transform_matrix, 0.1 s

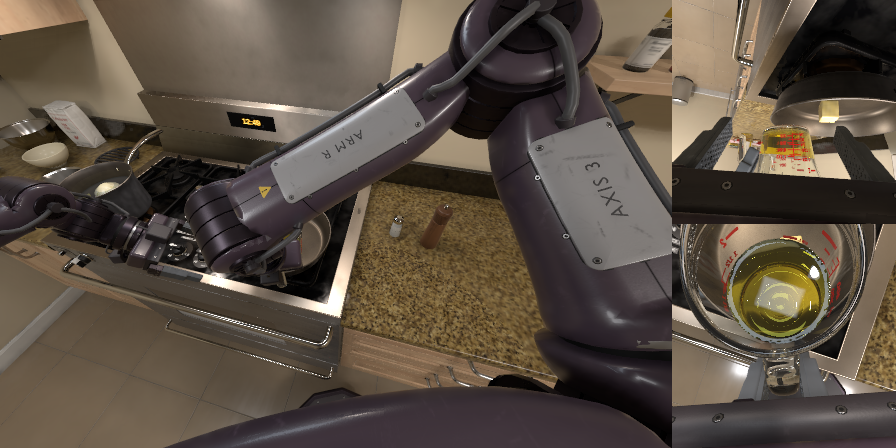R 412 66 1103, 37 -1 -93, -2 -100 0, 23. L 478 240 1093, -8 -76 -64, 99 -10 0, 100. Base. Head -10 49. Camera 134 -9 1545, 65 -12 -75, -17 -98 0
right matrix: 0.927 -0.017 0.375 0.412 -0.015 -1.000 -0.009 0.066 0.375 0.003 -0.927 1.103; gripper: 0.023
left matrix: 0.064 0.995 -0.080 0.478 0.641 -0.102 -0.761 0.240 -0.765 -0.002 -0.644 1.093; gripper: 0.100
base: 0.000 0.000 0.000
head: -0.175 0.851

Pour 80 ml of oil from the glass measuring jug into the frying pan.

right matrix: 0.919 -0.050 0.391 0.413 -0.047 -0.999 -0.019 0.073 0.392 -0.001 -0.920 1.104; gripper: 0.000
left matrix: 0.065 0.995 -0.080 0.478 0.642 -0.103 -0.760 0.240 -0.764 -0.002 -0.645 1.093
head: -0.178 0.850
